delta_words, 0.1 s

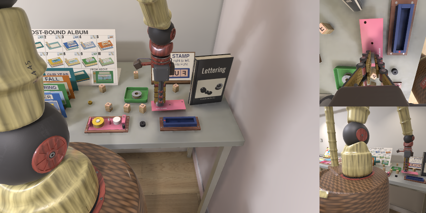R 10 514 617, 0 100 1, 9 1 -100, 9. Base. Camera 567, 1 66 75, 100 -2 0

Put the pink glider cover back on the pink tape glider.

R left 26 up 33 near 10 tipaway 0 close 9 B500500500
